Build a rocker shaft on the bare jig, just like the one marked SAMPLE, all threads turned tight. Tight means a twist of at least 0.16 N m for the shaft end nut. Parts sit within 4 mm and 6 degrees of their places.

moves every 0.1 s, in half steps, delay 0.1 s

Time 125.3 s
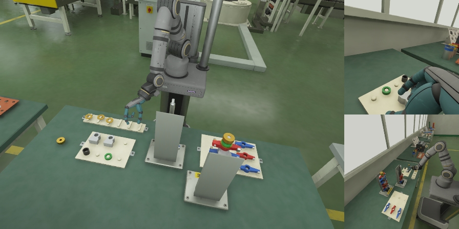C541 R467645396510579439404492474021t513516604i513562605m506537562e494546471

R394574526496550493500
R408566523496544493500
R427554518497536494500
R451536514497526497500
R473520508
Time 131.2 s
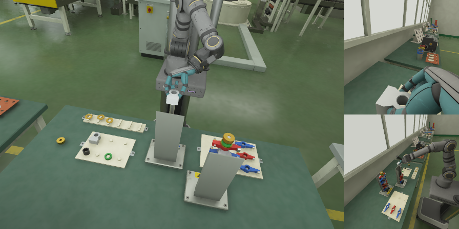C541 R507592379489577437401498515014t513521604i512558605m506538553e514538479

R500530506494502503500
R500538503
R499546501
R499552499499500501500
R497564500e491512475
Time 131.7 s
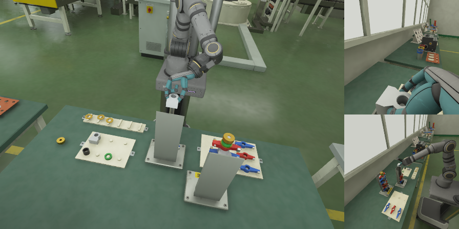C541 R507597380488575435401497516014t513521604i512558605m506538553e514539478

R497578500
R499598501
R500614500
R499624501
R500624500
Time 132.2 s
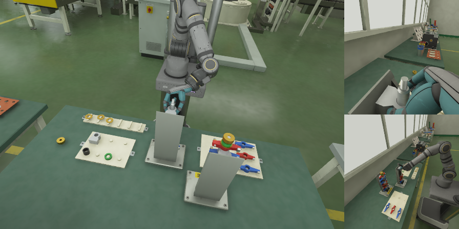C541 R507613380487574434401497516014t513521604i512558605m506538553e513542471

R499608501
R499586501
R499554501
R499528501
hold
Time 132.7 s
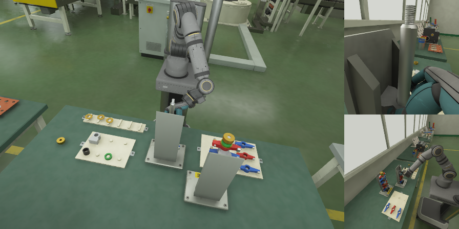C541 R507633380487574434401497516014t513521604i512558605m506538553e513549461

hold
hold
hold
Rt500512497i502488497
hold
R497498500
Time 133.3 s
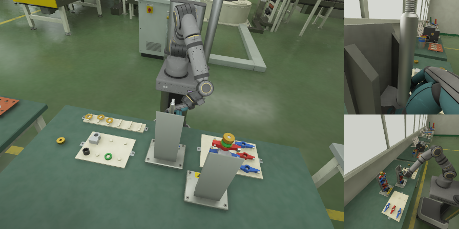C541 R507634380487574434401497515014t512521604i512558605m506538553e513549461

hold
hold
Rt500506499i501494499
Rt501500500i500500501
Rt500499500i500501500
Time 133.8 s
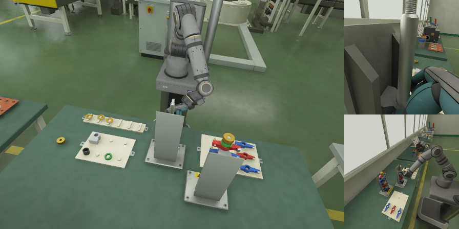C541 R507634380487574434401497515014t512521604i512558605m506538553e513549461

Rt500499500i500501500
Rt500498500i500502500
Rt500498500i500503500
Rt500493500i500506500m500499503
Rm500499506
Rt501495500m500499506
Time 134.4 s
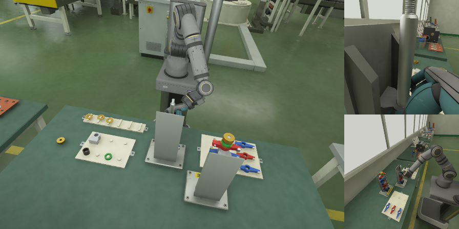C541 R507634380487574434401497516021t512517604i512563605m506537554e513549461

Rm500500505
Rm500500504
hold
R500498511
R503494534m499500502
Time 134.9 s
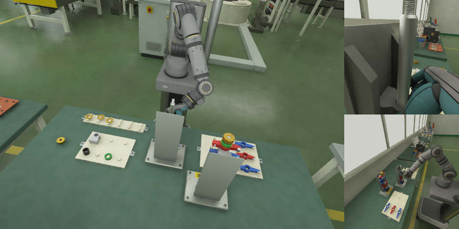C541 R507634380487574434401497516027t513512604i512566605m506536561e513549461

R515492559500498500500
R534494580501494501500
R562506579503484503500
R595524563504474504500
R621538542506466506500i500501500m500500499
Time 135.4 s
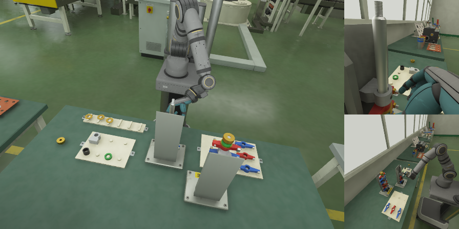C541 R511633390489574434401496513027t513512604i512566605m505536563e515545467

R636548529507462507500
R643552524507460507500
R646552521507460507500
R646552521507460507500
R646552521507460507500
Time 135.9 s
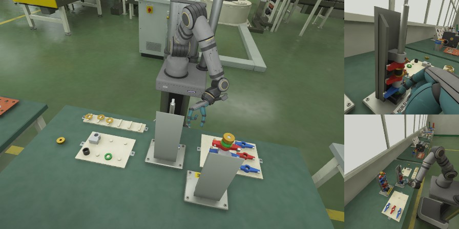C541 R539642397502577437401491486027t513512604i512567605m505536562e523549462

R646552521507458507500
R646552521507458507500
R646552521506458506500
R646552521506458506500
R643550521506458506500
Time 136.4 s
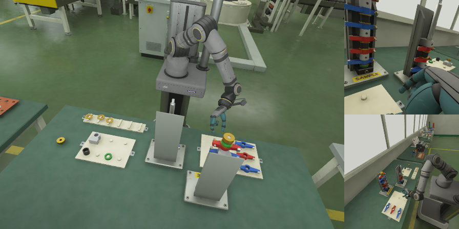C541 R568653401514580442409488460027t513512604i512567605m505536562e535558456

R642550520507460507500e563566489
R629546519506464506500e556562493
R609538516504468504500
R578528511503476503500
hold
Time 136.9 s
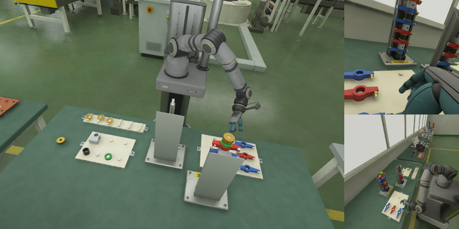C541 R593662405524583450422486439027t513512604i512567605m505536562e547570454

R520506502
hold
hold
hold
hold
R508508489
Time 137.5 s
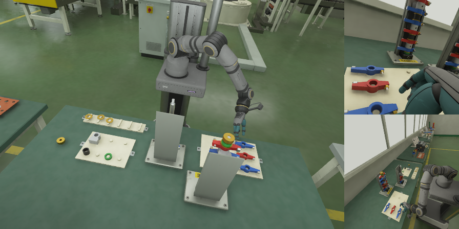C541 R598663406526584452425486436027t513512604i512567605m505536562e549573455

R518518478
R526532470
R526540470
R519546477
R512544487
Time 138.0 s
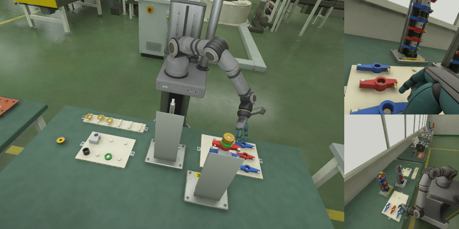C541 R601667402525584452425486436027t513512604i512567605m505536562e552578454

R504532493
R501518499
hold
hold
hold
R499504499t499502500i500497500
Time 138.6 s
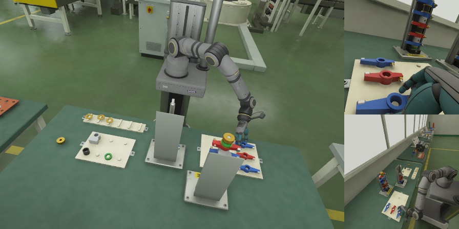C541 R603673400526584452425486436027t513512604i512567605m505536562e554584454

Rt499505500i500495500
Ri500495500
R496504499i500494500
Rt498504500i500494500
Ri500495500
Rt498504500
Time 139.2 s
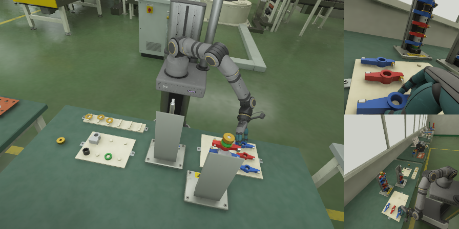C541 R603673401526584452425486435019t515516604i513560606m505536562e554584454

Rt498502500i500496499
Rt498509498i501489497m500500499
Rt499516496i502483495m501500497
Rt499519495i503482494
R499498499t499519495i503482494m500500497
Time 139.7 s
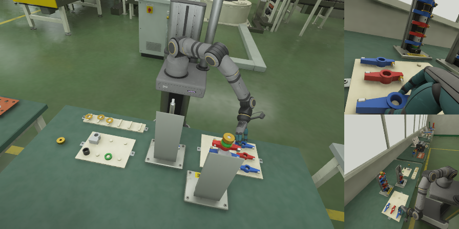C541 R603673401526584452425486435015t515518604i512556605m505536560e554584454

R496484499m500500497
R491464497
R474442495t500516496i503485495m500500497
R453426491t501510498i502491498
R428414486t501509498i501492498m500500497
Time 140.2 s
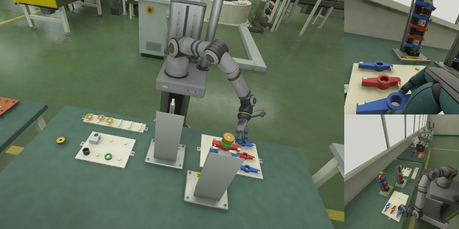C541 R601668400526584452425486435015t513518604i513556605m505536556e553581454

R406406482t501511498i501490498
R394398481t501513497i501487496m500501498
R386396479t502515497i502485496
R385396478t502517496i502484495m500501499
R385396478t502518496i503483495
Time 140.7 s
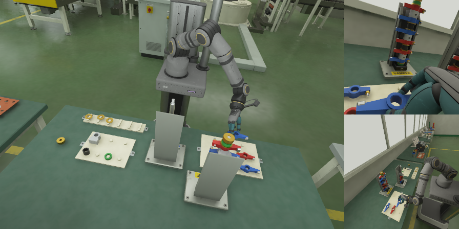C541 R586652397526584452425486435016t513518604i512556605m505537553e539562455

R386396479i503484495
R386396479t502516496i503485495
R386396479t502514497i502486496
R385396478t502513497i502487496
R386396479i501488497
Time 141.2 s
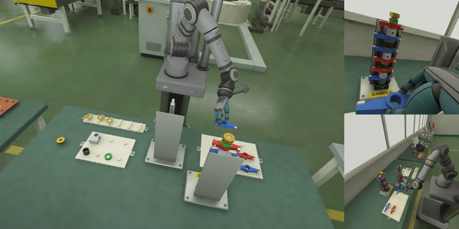C541 R562631393526584452425486435016t514518605i513556605m505537552e524545468

R386396479t501513497
R386396479
R386396479t501512497i502489497
R386396479t501510498i502490497
R386394479t501509498i502491498
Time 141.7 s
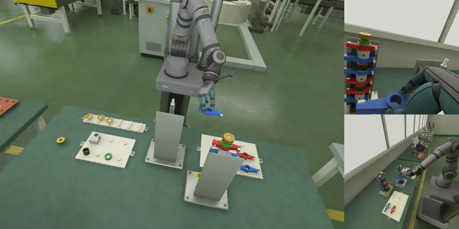C541 R541612389526584452425486435016t514518604i513556605m505537552e517535487

R388394478i501491498
R386398477t501512497i501489497
R382412475t501513497i501488496
R381434477
R395472479t501512497i502489497
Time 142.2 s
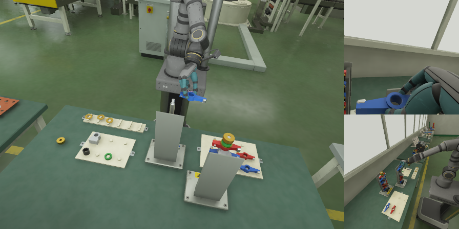C541 R520593384526584452425487436016t515518604i512556605m505537552e517533499

R415504485t501514496i502487496
R446518490t501517495i502484495
Rt502518495i503483495
Rt501519495i503482494
hold
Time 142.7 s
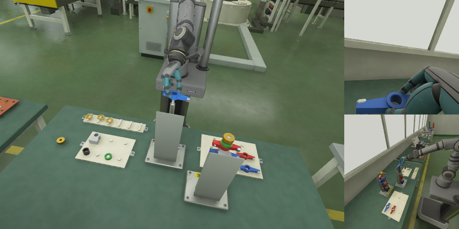C541 R507593382526584452425486435015t515519604i512556605m505537552e515533497

Rt501518495
hold
R499500501t501516496i503484495
R499504501500496500500
R497510500500492497500
R497522500500490497500i502485495
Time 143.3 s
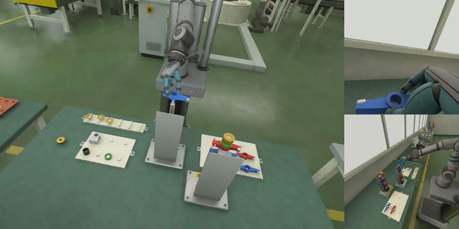C541 R506593382526584452425486435015t515519604i513556605m505537552e515533497

R497536500500492497500
R497546500
R497552500
R497556500
R500556500
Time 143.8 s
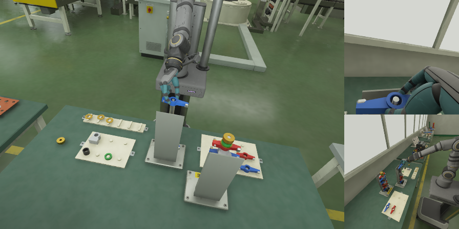C541 R506601382529583453428487432016t515519604i512556605m505537552e514534495

R500558500
R500560500
R499578501
R497598500e468516441
R500606500t501517495i503484495
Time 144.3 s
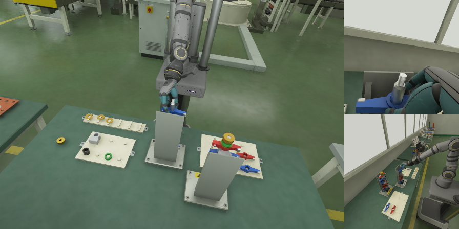C541 R506611382529584453428487432016t515519604i512556605m505537552e512535489

R500598500
R500570500t500518495i503483495
R500540500t500519495i502482494
hold
Rt501518495
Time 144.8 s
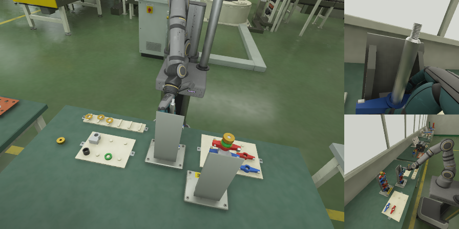C541 R506628382529584453428487432015t515519604i513556605m505537552e506539479

Rt501517496i503484495
Rt500515496i502485496
Rt500514497i502487497
Rt500506499i501494499
Rt501500500i500500499
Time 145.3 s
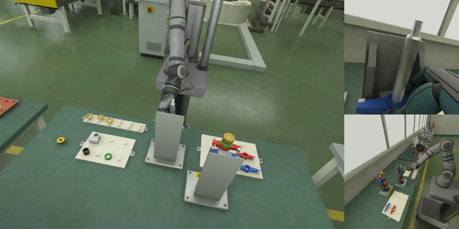C541 R506629382529583453428487432016t515519604i512556606m505537552e505539478

Rt500499500i500501500
Rt500499500i500501500
Rt500498500i500502500
Rt500497500i500503500
hold
Rt500499500i500503500
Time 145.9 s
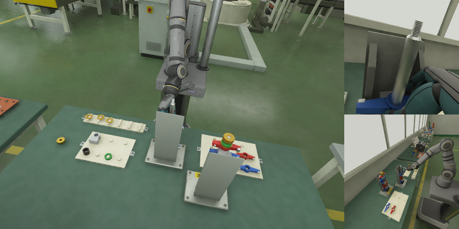C541 R506629382529583453428487432021t515515604i512559605m505537552e505539478

Rt500501500
Ri500503500
R496488501
R493470504i500503499
R475462517
R451462536499500499500
R427482552500510497500i499505500
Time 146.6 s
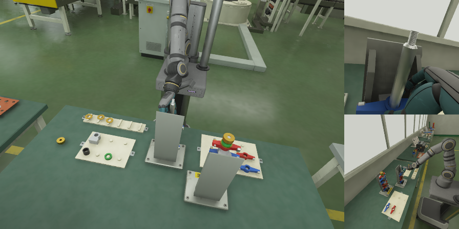C541 R506626383529583453428487432020t515516604i513559605m505537552e507538481

R416508561503522497500
R415532562504536496500m500499503
R414546564506544497500t499500500i500500501m500499506
R409552563506548497500t498500500m500499507
R409556563506550497500m500500505
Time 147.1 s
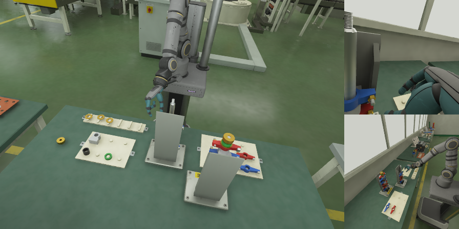C541 R490628395522583450417489445022t514516604i512564605m505536556e507536487

R409558563506552497500m500500504
R411560561506552497500
R411560561506552497500m500500502
R411560561504552496500
R411558561504552496500
